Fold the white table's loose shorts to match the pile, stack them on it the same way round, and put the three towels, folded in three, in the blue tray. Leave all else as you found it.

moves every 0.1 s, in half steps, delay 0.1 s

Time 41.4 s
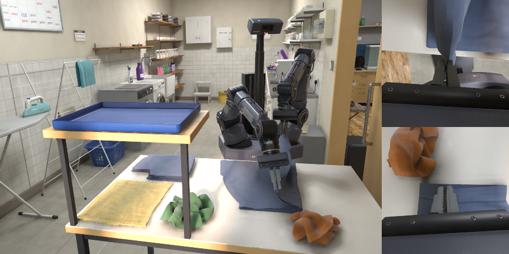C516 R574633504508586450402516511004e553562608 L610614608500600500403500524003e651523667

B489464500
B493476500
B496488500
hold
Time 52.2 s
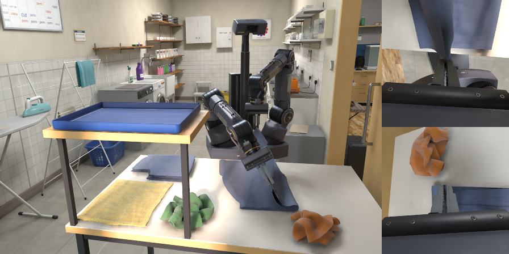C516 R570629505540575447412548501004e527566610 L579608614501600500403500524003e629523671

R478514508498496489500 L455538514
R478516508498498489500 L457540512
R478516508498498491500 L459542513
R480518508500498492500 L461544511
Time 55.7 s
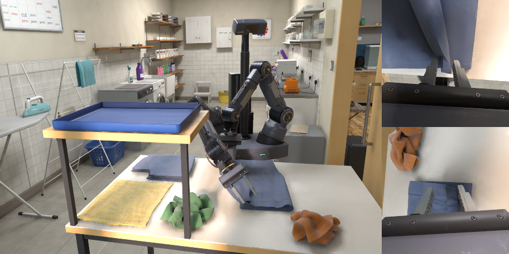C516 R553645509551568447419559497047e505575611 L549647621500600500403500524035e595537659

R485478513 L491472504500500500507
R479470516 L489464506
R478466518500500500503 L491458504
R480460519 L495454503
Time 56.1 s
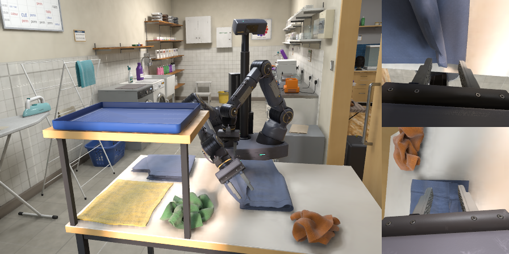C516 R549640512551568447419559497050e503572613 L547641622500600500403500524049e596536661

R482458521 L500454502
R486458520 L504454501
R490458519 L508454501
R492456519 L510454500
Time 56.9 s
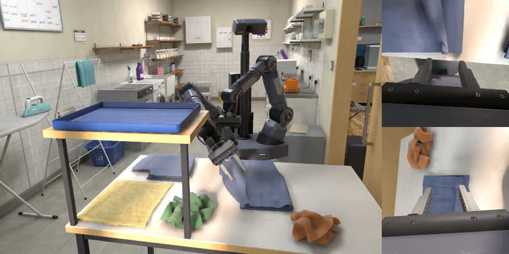C516 R543623519551568447419559497050e499559623 L549623621500600500403500524049e604531665

hold
hold
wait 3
L503500505
hold
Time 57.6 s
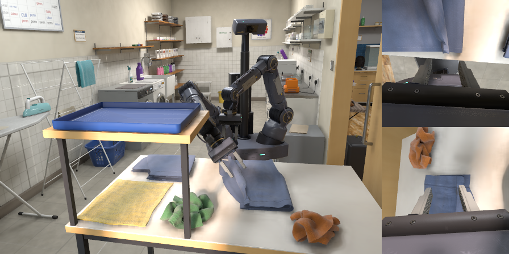C516 R543622520551568447419559497050e499558624 L549621621500600500403500524049e605530666

hold
hold
L508512500500500502491
L514528499500500502478
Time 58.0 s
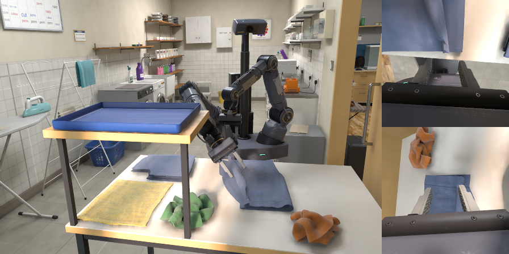C516 R543622520551568447419559497050e499558624 L549622621500600500403500524049e605530666

L521540496500500502500
L521546496500500502472
L523550496501500504500
L521552496501500504493
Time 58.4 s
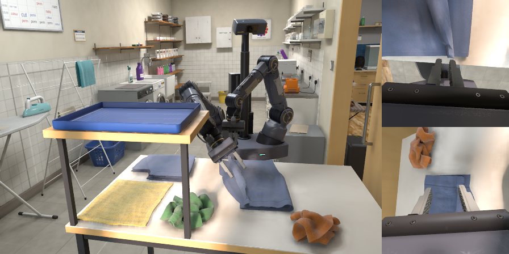C516 R543622519551568447419559497050e499558624 L553631620499600500403499524013e605530664

L519552495
L517552497500500502500
L512554500
L508552500
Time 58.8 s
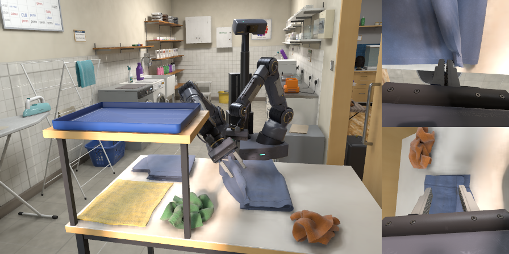C516 R543622520551568447419559497050e499558624 L557642619497600501403497524003e604533659

L504546501
L502538500
L502522502
hold
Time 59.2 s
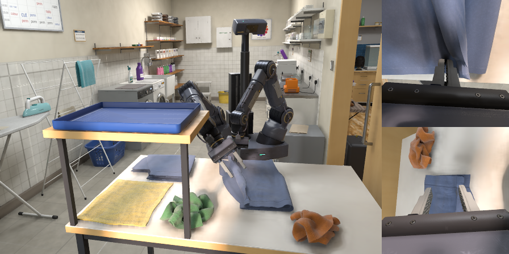C516 R543622519551568447419559497050e499558624 L557652619497600501403497524003e600536655

hold
L502502502
L502506502500500500508
L500504502
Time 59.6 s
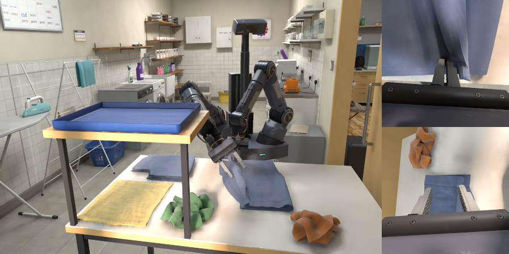C516 R543622520551568447419559497050e499558624 L557653619497600501403497524003e600537655

L495500503500500500515
L493500505
L493500505500500500507
L493500505
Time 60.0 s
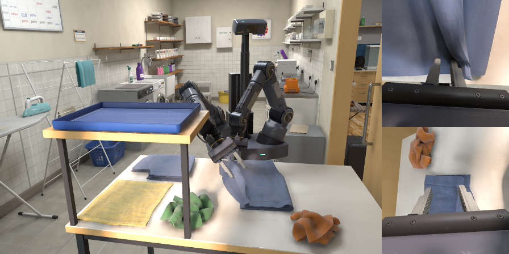C516 R543622520551568447419559497050e499558624 L556653619497600501403497524024e599537655

L495500503500500500507
L493500503
L493500503500500500507
L493500505
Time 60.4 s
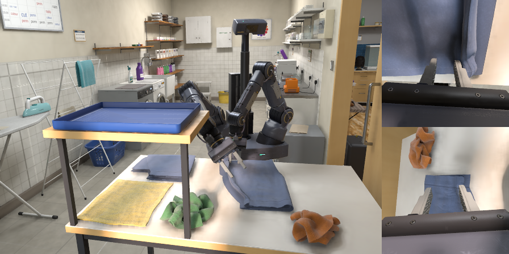C516 R543622520551568447419559497050e499558624 L554653620497600501403497524038e598537655

L495500505500500500508
L493500505
L493500505500500500507
L493500505
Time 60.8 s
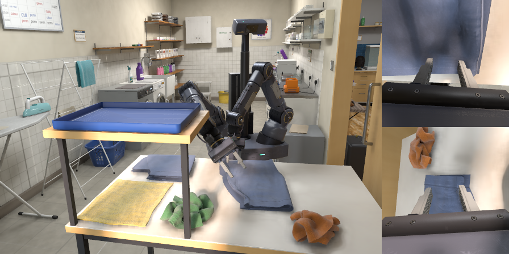C516 R543622520551568447419559497050e499558624 L553653620497600501403497524053e597538656

L493500503500500502507
L491500502
L493500503500500500507
L493500505
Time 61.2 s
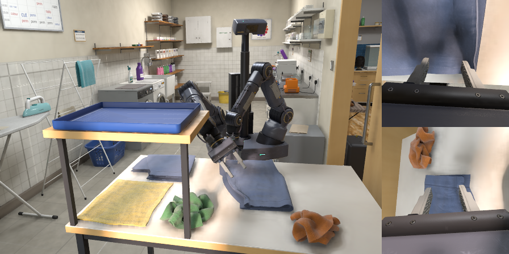C516 R543622520551568447419559497050e499558624 L551653621497600501403497524066e596538656

L493500505500500502508
L493500505
L493500503
hold
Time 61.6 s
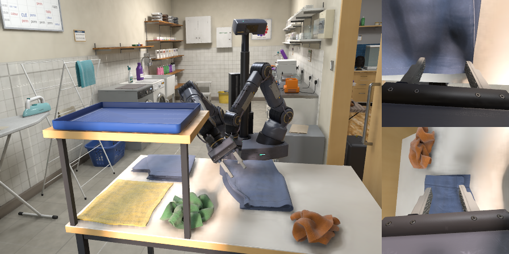C516 R543622519551568447419559497050e499558624 L549653621497600501403497524075e595539656

hold
hold
L500498502
R502498500500500502500 L500488502
R504500499501500504496 L502474502
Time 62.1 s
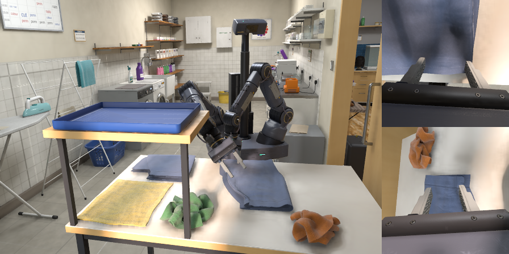C516 R543622519551568447419559497050e499558624 L549652621497600501403497524075e594539656

R507502497500502508500 L506456501
R509504496500504510492 L513440496500500500497
R511504496502504513500 L522434492500508500500e535476519
R511504494503504515496 L533436488498516498493e542476514
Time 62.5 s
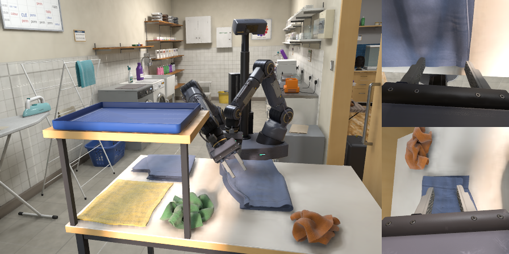C516 R545623518546571447416554499042e502557623 L550642621497600501403496525075e599535659

R512504492503504515500 L543446486498522498500e546480503
R510504492501504514496 L552454481498528498496e549482497
R509506494501504514500 L555464480500532498500
R511506494503506515496 L555468478498532498496
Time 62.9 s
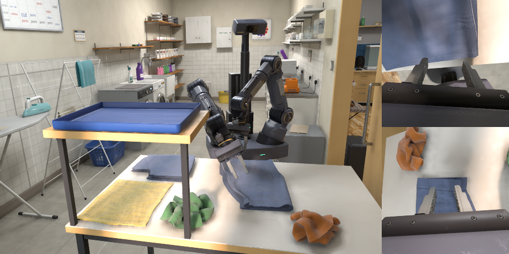C516 R546624516537577447411545502034e509555621 L560631617498600500409498542065e609530661

R512506492503506515500 L558472474498530498500
R512504492501504514497 L556474472499530496500
R509504494501504514500 L548480470498530498500
R509504494501504516496 L540486473500530500500
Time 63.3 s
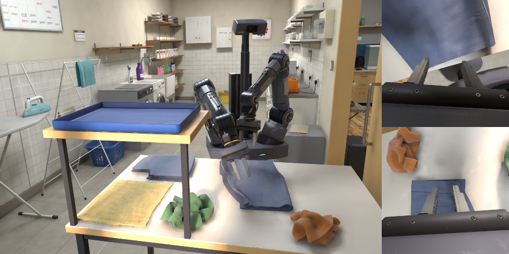C516 R549626514526581447406535506027e517555619 L571626611500600500421500562061e619528660

R511504494503504517500 L535490476500530500500
R512504492503504515496 L533490476500530500500
R509506494501506514500 L531492475500530500500
R509506494501506514496 L530494473498530500500
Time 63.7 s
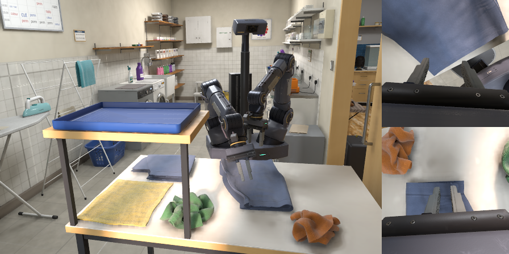C516 R551627513515584448403524510019e525555617 L579624605499600500437499578061e625528657

R509506494503504515500 L530496473498532500500
R507506493503504515496 L530496473500530500500
R507508495501504514500 L530496473500530500500
R509508496501504514500 L530496473500530500500
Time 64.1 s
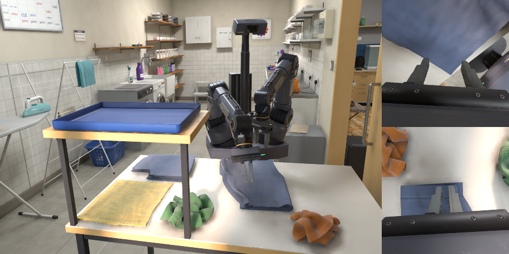C516 R552629511504586450402513514011e533557615 L585623599500600500456500590061e629529654

R507510495501506514500 L530496473498532500500
R507510495501506514496 L530498473498532500500
R507510497503504515500 L530498473500530500500
R507510495501504514500 L530496473500530500500
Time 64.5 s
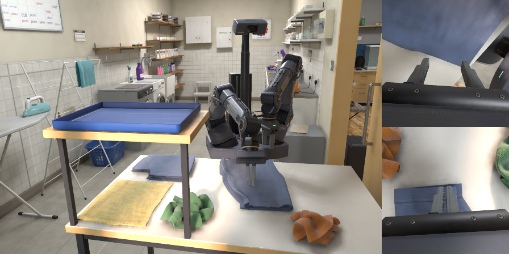C516 R554631509493587451402502517004e540560613 L591623593500600500478500598061e633530651

R512520492500502510500 L530496473500530500500
R518530491 L528496471500530500500
R514538492 L528498473500530500500
R511540494 L527496475498530500500
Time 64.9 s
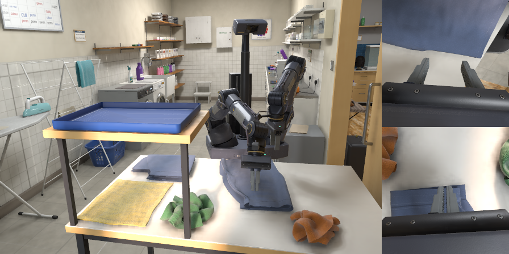C516 R557637507488587451402496518004e546566611 L598622587499600500500500600061e636532648

R509540498 L527496477498528500500
R506538499500500500500 L523496478500524500500
R504536501 L515498485500518500500
R506534499 L512498490500512498500
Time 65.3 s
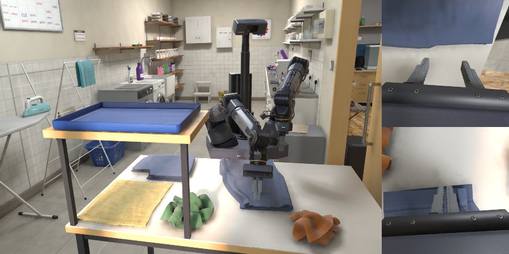C516 R558646507488587452402496519004e548571608 L603622582499600500520500598061e639534645

R504524501
R502514502 L502500500500502500500
R500504502
hold
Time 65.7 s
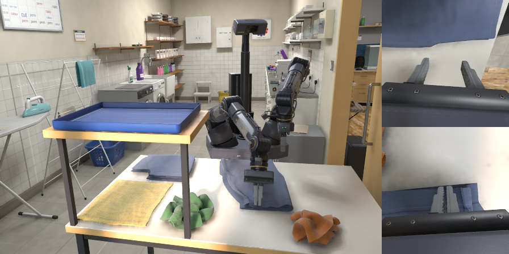C516 R559650506488587452402496519004e549574607 L604622581500600500524500597061e640534644

L500498502
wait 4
R500500502 L498498502
hold
hold
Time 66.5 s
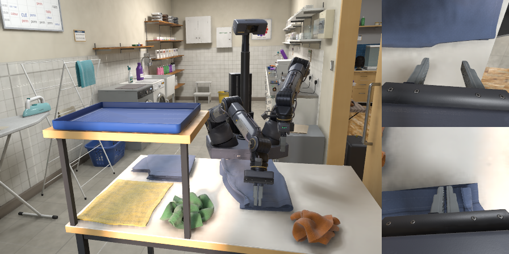C516 R559651506488587452402496518004e549574607 L604621581500600500524500597061e640534644

hold
R500502502
R497504504500500500506
R495504503
R493502503500500500513
R491502504
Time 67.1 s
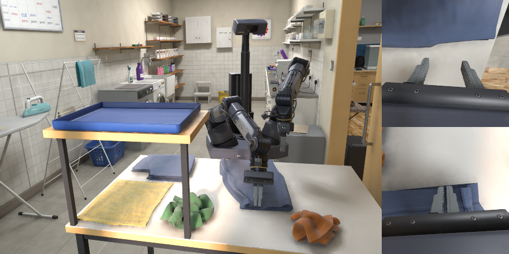C516 R559651506488586451402497518004e549574607 L604621581500600500524500597061e640534644

R489502506500500500514
R491502504
R491502504502500500507
R491502504
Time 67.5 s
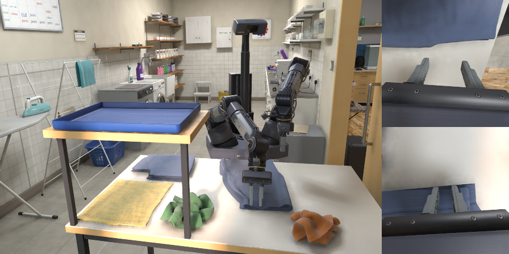C516 R557651506488586451402497518024e548573607 L604622581500600500524500597061e640534644

R491502504500500500507
R491502504
R489502506502502500507
R489502506
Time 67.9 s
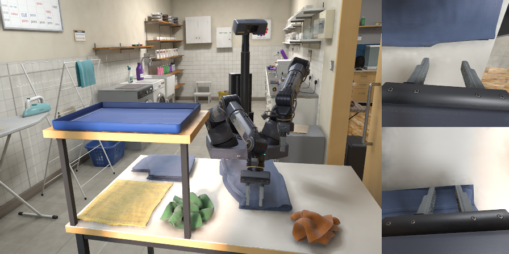C516 R556651507488586451402497518037e547573607 L604622581500600500524500597061e640534644

R491502504500500500506
R491502504
R491502504500500502507
R491502504502500502500
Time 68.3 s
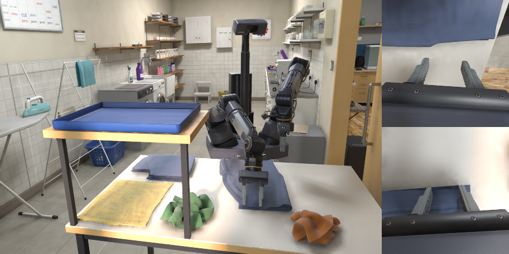C516 R554651507488586451402497519050e546572608 L604621581500600500524500597061e640534644

R491502506502500500507
R489502506
R489502506500500500507
R491502504
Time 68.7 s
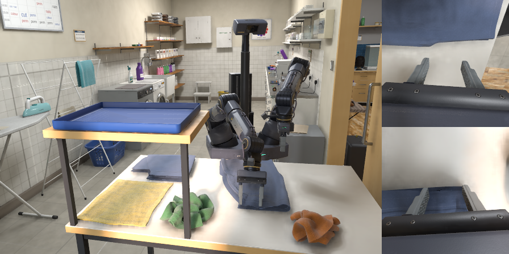C516 R552651507488587451402497519063e545571608 L604622580500600500524500597061e640534644

R493502505
R493502503
hold
hold
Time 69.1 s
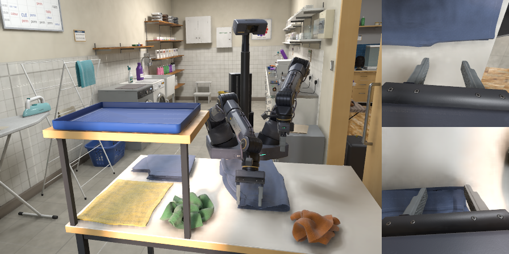C516 R551651508488586451402497519070e544570608 L604621581500600500524500597061e640534644

hold
R497490506
R499476508
R498454512
R498442520502498500497
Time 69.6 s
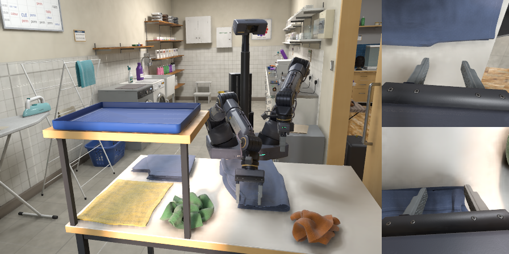C516 R551649508488587451402497519070e544569609 L604622580500600500524500597061e640534644

R496440530506490501500
R497452538510482500500
R492462543512476500500
R491472545514472501500
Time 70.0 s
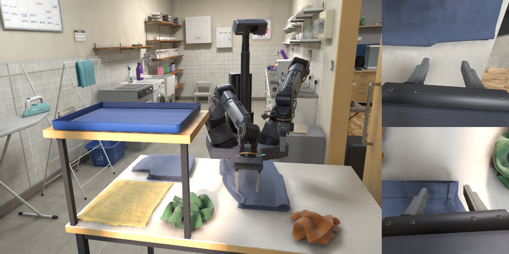C516 R550637514491588454401496512067e540560613 L604621581500600500524500597061e640534644

R493474550514472501500
R492476551514472499497
R492476553514472499500
R488478551514474501500
